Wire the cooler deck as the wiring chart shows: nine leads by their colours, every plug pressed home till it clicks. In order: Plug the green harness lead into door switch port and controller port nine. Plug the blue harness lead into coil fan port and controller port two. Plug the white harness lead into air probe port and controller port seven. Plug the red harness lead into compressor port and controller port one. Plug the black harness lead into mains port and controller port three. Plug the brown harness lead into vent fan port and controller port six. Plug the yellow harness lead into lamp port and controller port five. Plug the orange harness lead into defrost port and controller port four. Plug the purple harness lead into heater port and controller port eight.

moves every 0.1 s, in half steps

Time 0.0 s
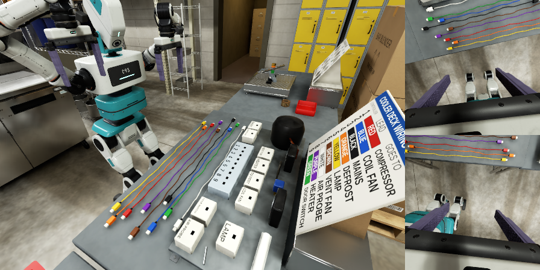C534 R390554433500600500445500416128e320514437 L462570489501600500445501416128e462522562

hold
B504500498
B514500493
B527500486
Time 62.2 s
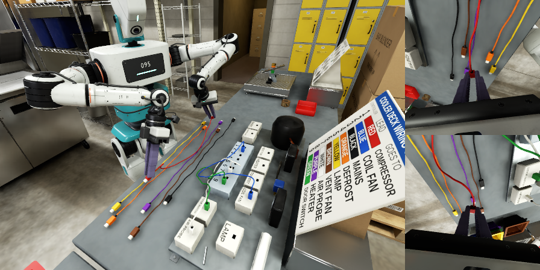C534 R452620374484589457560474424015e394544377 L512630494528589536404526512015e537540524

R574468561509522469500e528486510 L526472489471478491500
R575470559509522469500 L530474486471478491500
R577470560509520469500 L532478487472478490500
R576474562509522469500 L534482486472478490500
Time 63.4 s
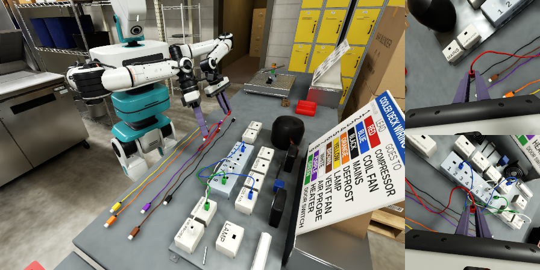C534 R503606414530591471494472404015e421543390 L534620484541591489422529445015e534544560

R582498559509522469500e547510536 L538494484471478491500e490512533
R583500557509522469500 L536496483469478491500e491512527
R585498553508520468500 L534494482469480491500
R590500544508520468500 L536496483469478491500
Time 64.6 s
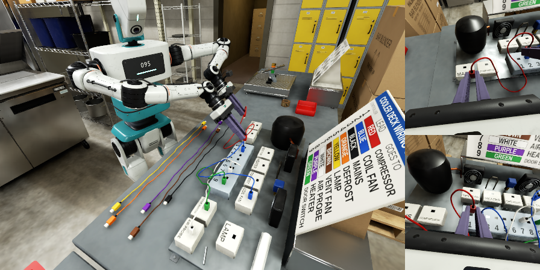C534 R544623428562571466451500413015e441562410 L552618476562571466451500413015e531552569

R507514495
R505502496
hold
hold
hold
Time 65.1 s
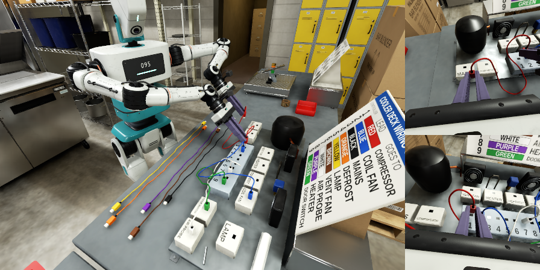C534 R545625427562571466451500413015e441563411 L552618477562571466451500413015e531552569

R498504499
R497510501498500499500
R497518501
R499522502
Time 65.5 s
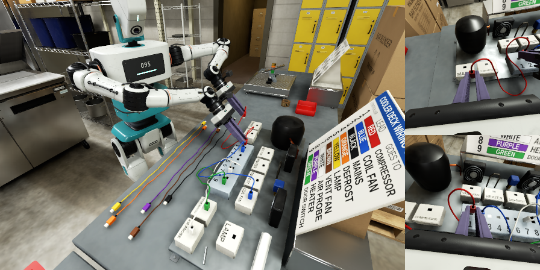C534 R544628427562570465451500413015e441565411 L552618477562571466451500413015e531552569

R500522500501500498500
R500522500
R500522500
R501526498
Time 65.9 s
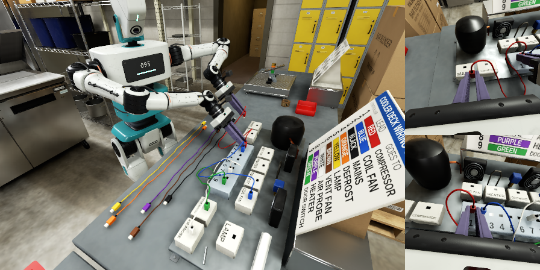C534 R544631428563569465451501413015e441567411 L551618477562571466451500413015e531552569

R501528498
R501530498
R501524498
hold
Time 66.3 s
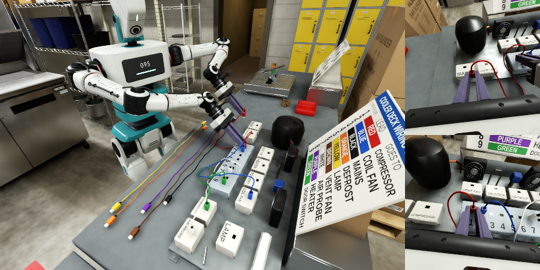C534 R544632428564569465451501413015e441569411 L551618477562571466451500413015e531552569

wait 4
R501514498
R501506498
R501502498
R501500498501500503510e502490501
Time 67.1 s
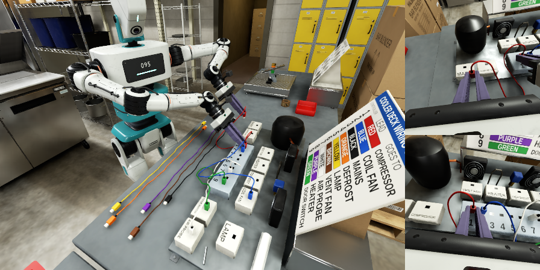C534 R545632428563570465451501413015e441568411 L552618477562571466451500413015e531552569

R501500498499500502503
R498498499
R496496500
R491490504
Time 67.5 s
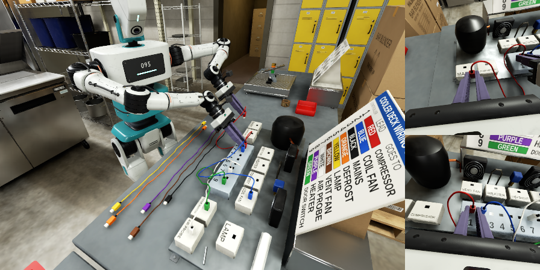C534 R544632427562570465451500413018e441567411 L552618477562571466451500413015e531552570

R477472513 L500500500
R462456521
R447442529 L502498496
R437434530e483456471 L501494489
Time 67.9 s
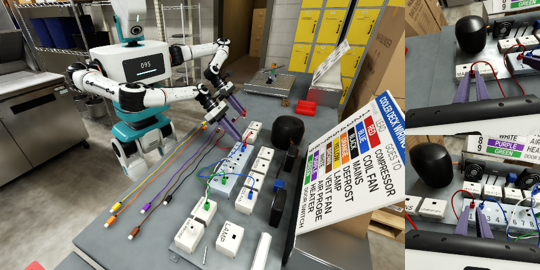C534 R536623432563570465451500413018e438562407 L552618476562571466451500413015e531552569

R426434525 L501480469
R421438513500502500505 L499468450
R417452491 L495458441
R416470475e449476446 L495456441
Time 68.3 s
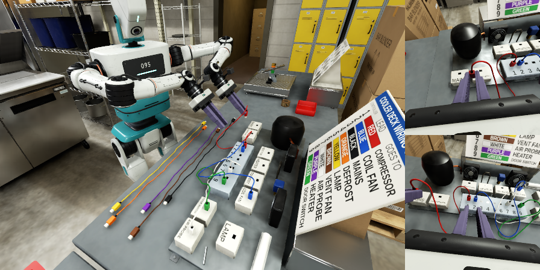C534 R520610434563569465451501413023e432555398 L552612467562571466451501413015e535548559

R433484472e457482457 L515472445e511472445
R459492479 L538498452
R481498488 L540534467
L527562483
